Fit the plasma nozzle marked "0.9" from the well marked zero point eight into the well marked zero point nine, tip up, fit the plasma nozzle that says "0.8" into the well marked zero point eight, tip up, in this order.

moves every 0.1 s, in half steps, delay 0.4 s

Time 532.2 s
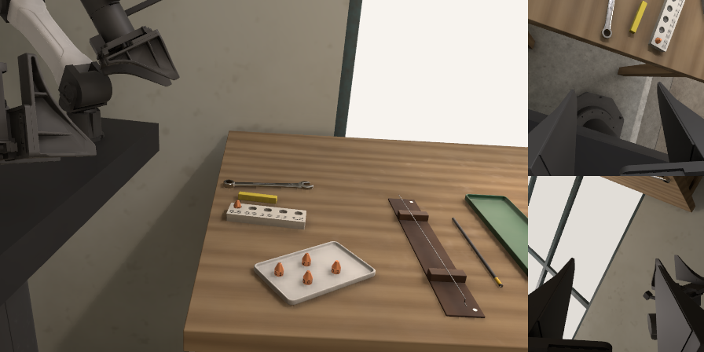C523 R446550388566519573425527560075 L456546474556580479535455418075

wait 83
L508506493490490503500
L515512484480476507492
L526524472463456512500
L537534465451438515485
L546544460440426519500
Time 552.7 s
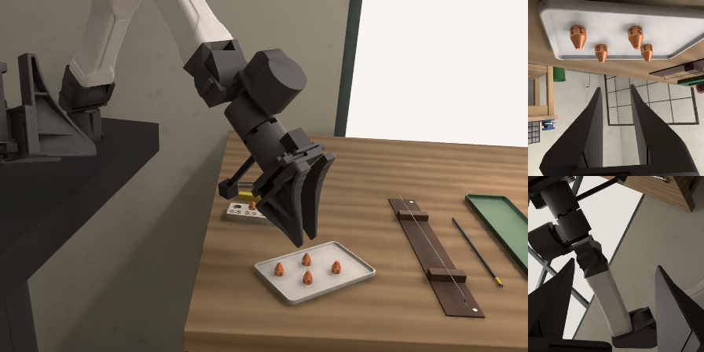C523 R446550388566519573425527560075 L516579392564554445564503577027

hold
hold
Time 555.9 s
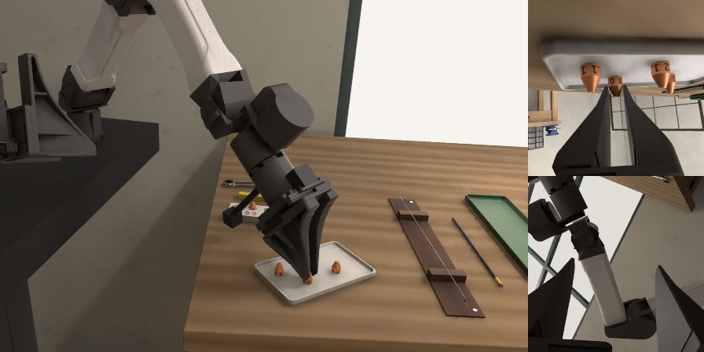C523 R446550388566519573425527560075 L516587390562555445564503576012

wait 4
L500492500
L499482502
L496470505
L493460512498498499500
L478456539498496499500
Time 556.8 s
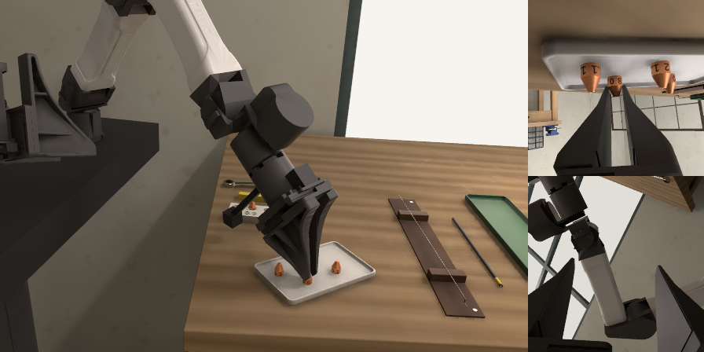C523 R446550388566519573425527560075 L516587390563555445564503577012

L463460568500494500500
L453468590500490500500
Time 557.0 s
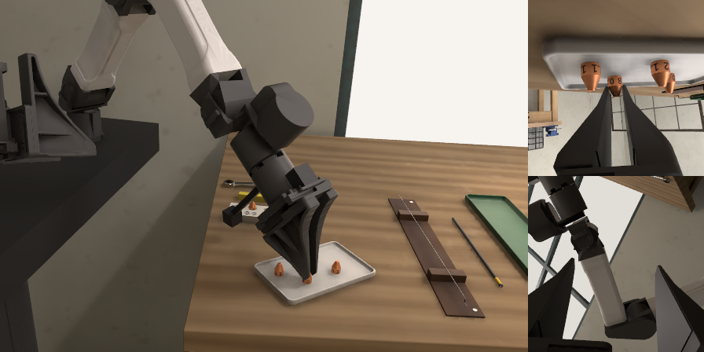C523 R446550388566519573425527560075 L516585391562556445564503577012

L452476599500486500500
L448484607500482500500
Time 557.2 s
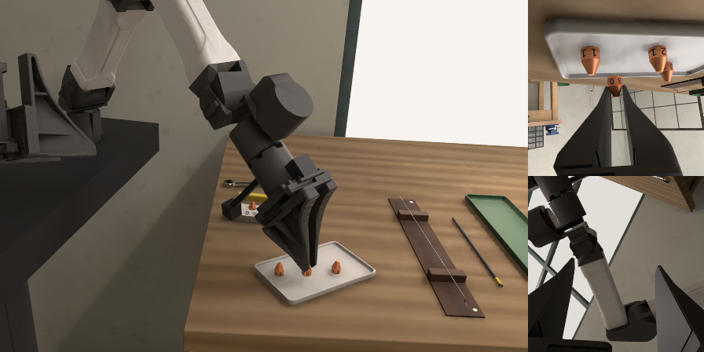C523 R446550388566519573425527560075 L515581393563555445564503577012

L447494611498480499500
L447500611500482497500
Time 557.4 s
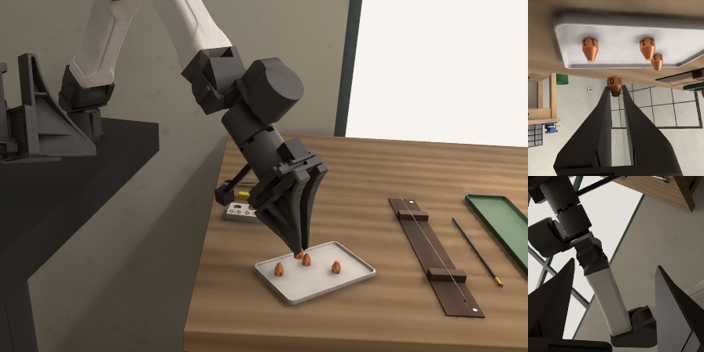C523 R446550388566519573425527560075 L510578401564556447562503579012

L447506608500484497500
L453512597498486499500
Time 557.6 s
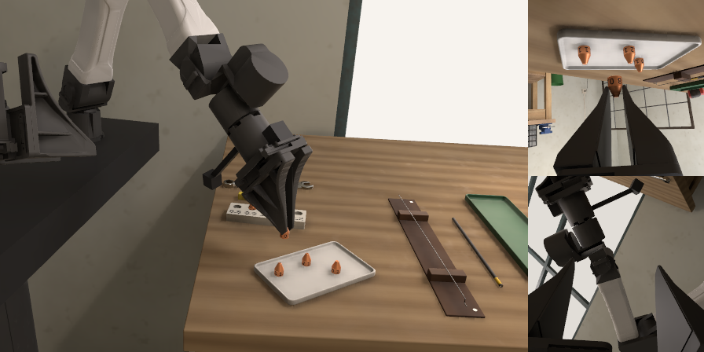C523 R446550388566519573425527560075 L506576409566556450559503581012

L460522588498490499500
L472526562
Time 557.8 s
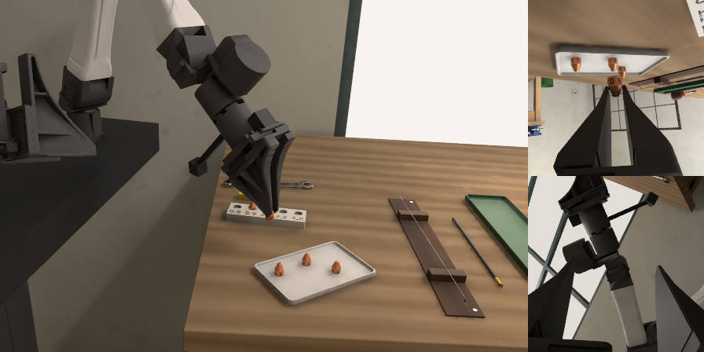C523 R446550388566519573425527560075 L501576419569556454553503584012

L483528535
L493526515
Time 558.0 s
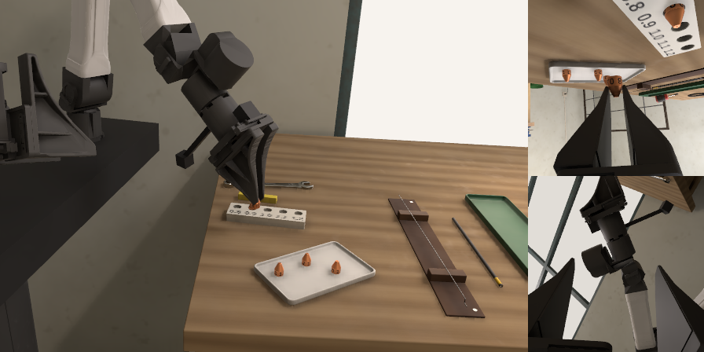C523 R446550388566519573425527560075 L496577429571557458549502587012

L499522504500500497500
L502514501
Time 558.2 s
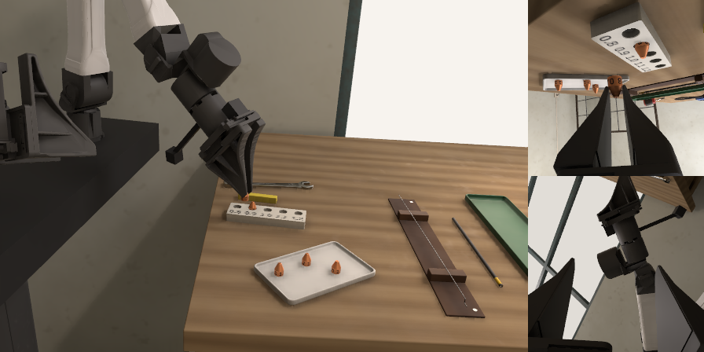C523 R446550388566519573425527560075 L492581438572557461546503589012

hold
hold
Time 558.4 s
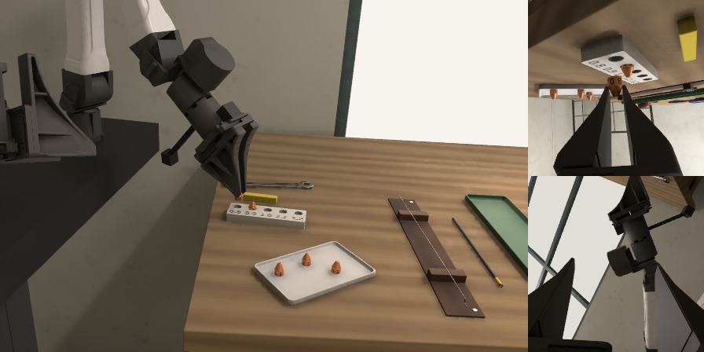C523 R446550388566519573425527560075 L491583440573556461546503589012

hold
hold
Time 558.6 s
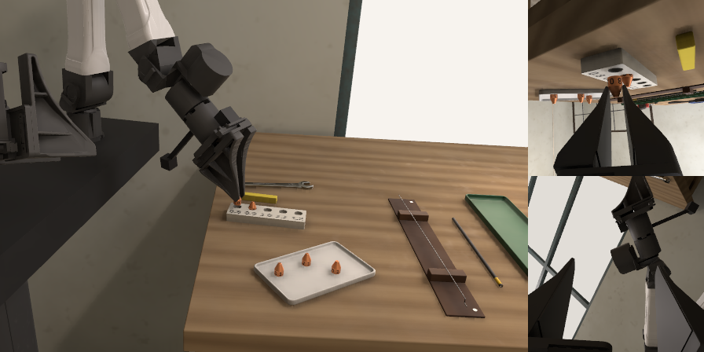C523 R446550388566519573425527560075 L491585440573556461546503589012

hold
hold
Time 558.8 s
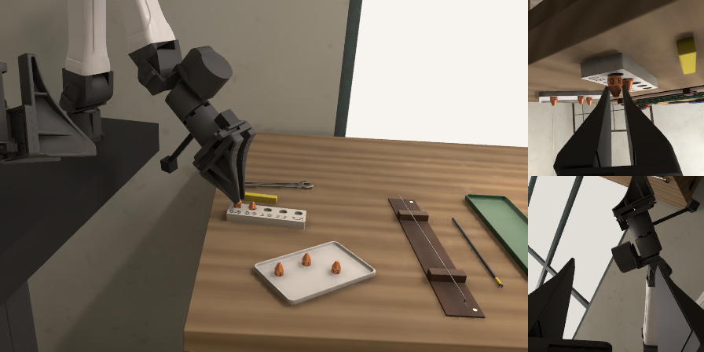C523 R446550388566519573425527560075 L491585440573556461546503589012

hold
L500498500501502498500
L499498502504504498500
L499500502
L499504502
L499508502
L499510502
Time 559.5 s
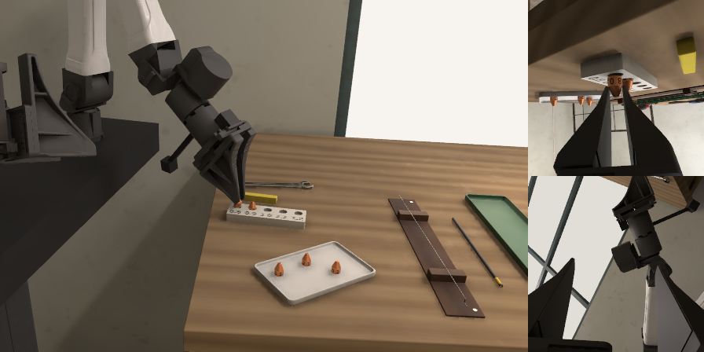C523 R446550388566519573425527560075 L491585441573556460547501588012

L502510501
L502508501
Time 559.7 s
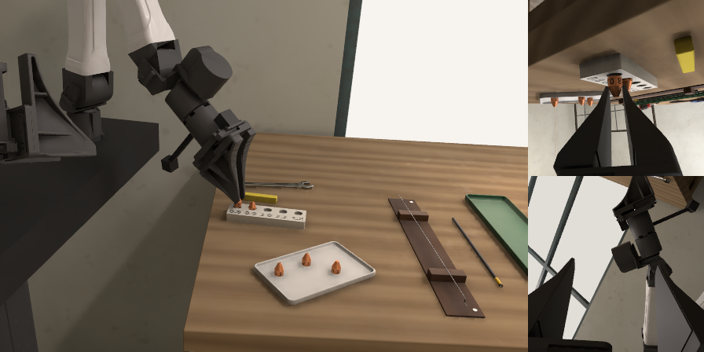C523 R446550388566519573425527560075 L491585441573556461547501588012

hold
hold
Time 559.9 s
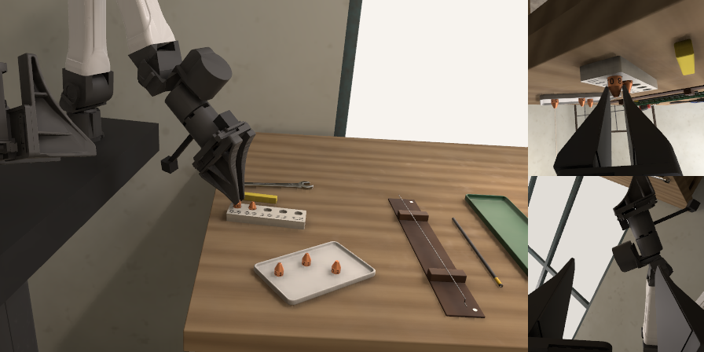C523 R446550388566519573425527560075 L491586441573556461547501588012

hold
hold
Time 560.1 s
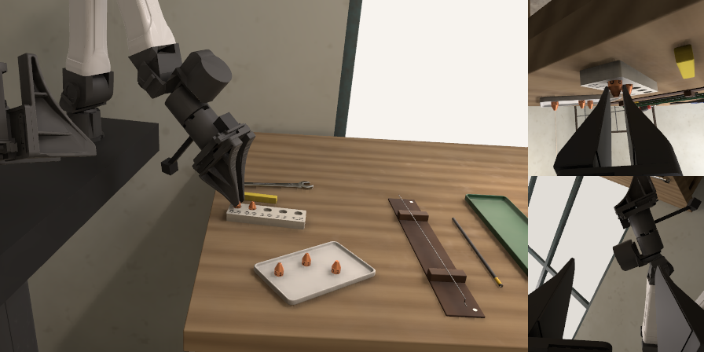C523 R446550388566519573425527560075 L491587441573556461547501588012

hold
hold
L500502500501502498509
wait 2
L498494499
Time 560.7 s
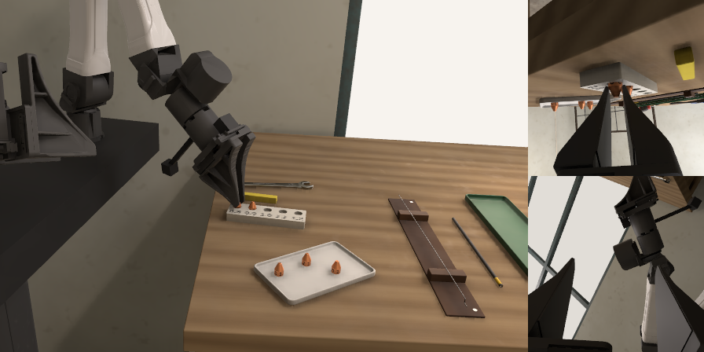C523 R446550388566519573425527560075 L491587441573556461547501588012

L498484499500500500508
L496468502
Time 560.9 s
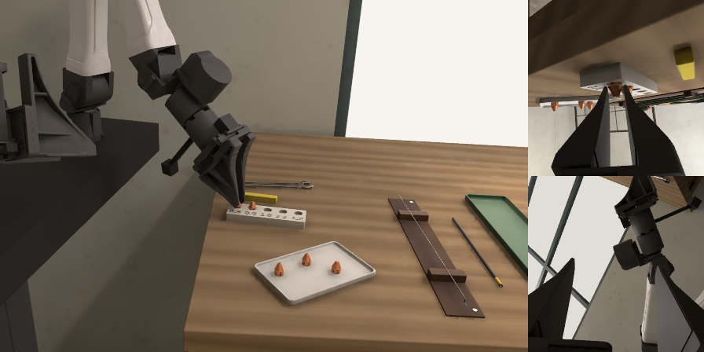C523 R446550388566519573425527560075 L491587441573556460547500588021

L489452504500500500530
L473438512
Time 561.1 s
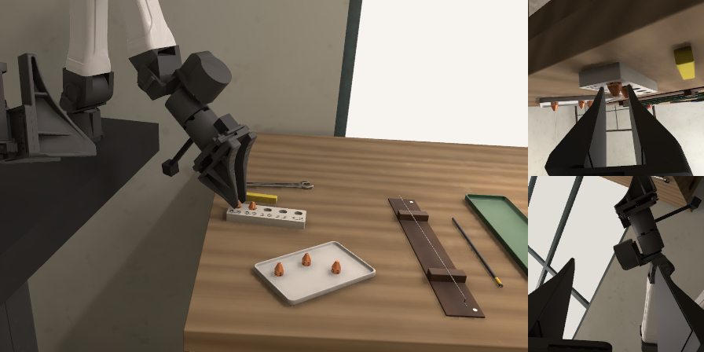C523 R446550388566519573425527560075 L491587441573555460547500588021

L455428523500500500521
L444432530
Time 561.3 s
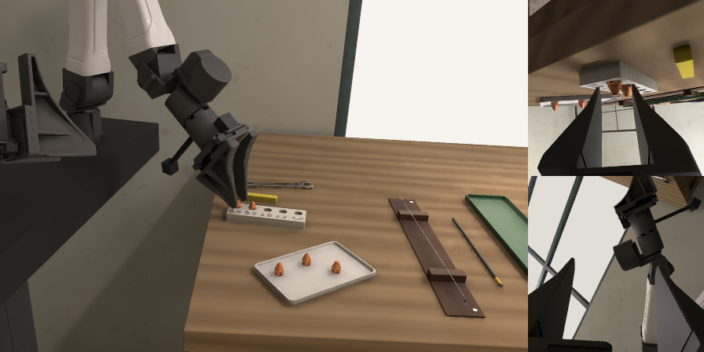C523 R446550388566519573425527560075 L491585441573556460547500588029

L443446532
L454462527
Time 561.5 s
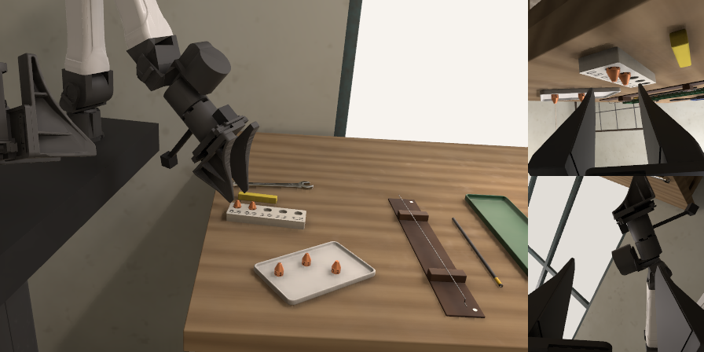C523 R446550388566519573425527560075 L489580441573556460548500588059

L467476520
L480488513
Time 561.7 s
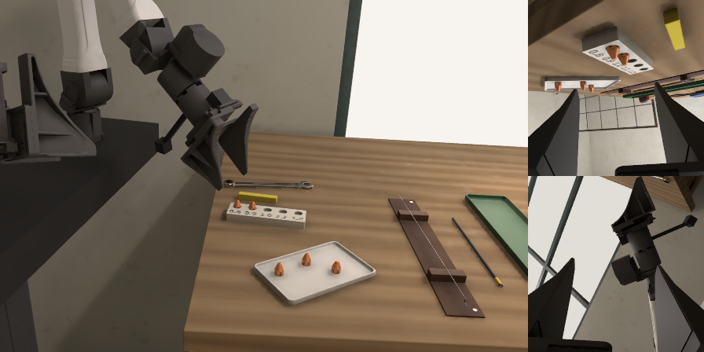C523 R446550388566519573425527560075 L484571444573555460548500588073

hold
hold
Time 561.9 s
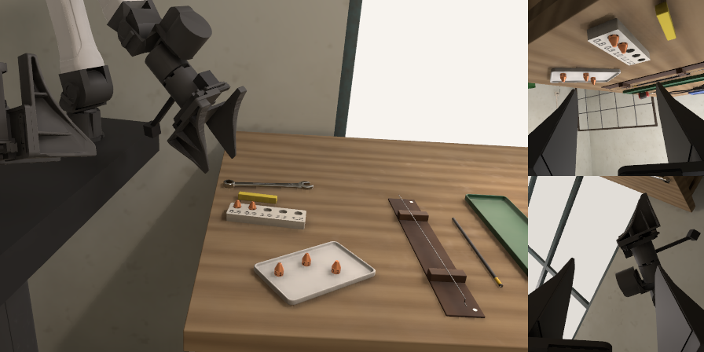C523 R446550388566519573425527560075 L480568446573556460548500588073

hold
hold
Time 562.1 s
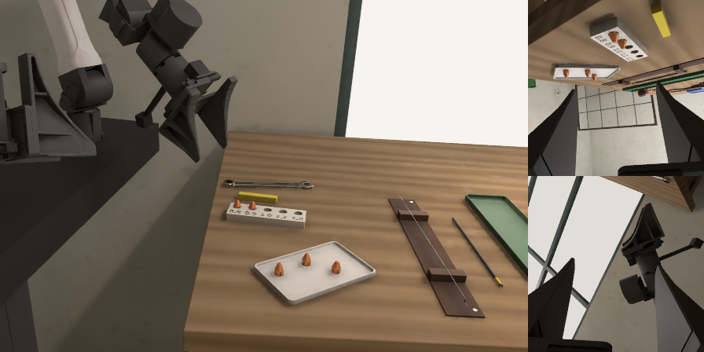C523 R446550388566519573425527560075 L476566448573556460548500588073

hold
hold
